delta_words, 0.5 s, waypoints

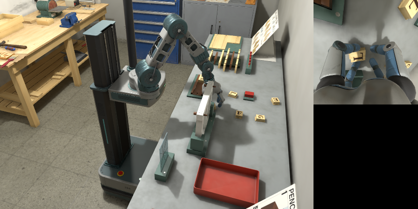R 317 927 1244, 30 95 -1, 65 -21 -73, 44, tips 0 -34 158, 30 0 157, 0 28 157, -38 0 158. Base. Camera 1758, -2 60 80, 100 3 0

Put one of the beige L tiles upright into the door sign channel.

R left 4 up 33 away 9 ccw 13 tipleft 1 close 27t500511496i491500495m500490495r515500495 B500500500
